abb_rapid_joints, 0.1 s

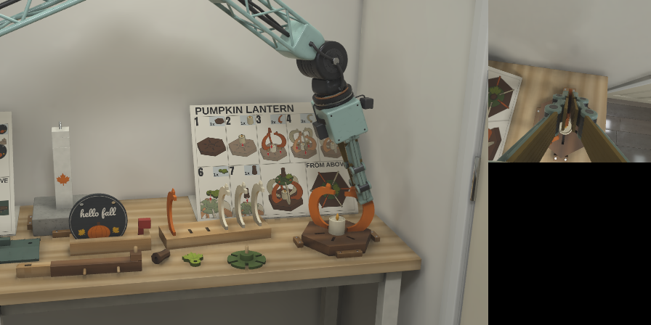R joints -13 63 62 -7 35 18, 1136 222 120, 35 1 -94, 0 -100 -1, 5. Torso joints 191. Camera 496 -1326 728, 21 93 -31, 98 -22 2
MoveAbsJ [-12.6,63.4,61.7,-7.1,34.9,17.6], vmax, fine, tool0;
g_MoveTo 5.1;
Set_torso [191.0];

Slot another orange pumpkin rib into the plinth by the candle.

MoveAbsJ [-12.6,63.4,61.7,-7.1,35.0,17.5], vmax, fine, tool0;
g_MoveTo 20.1;
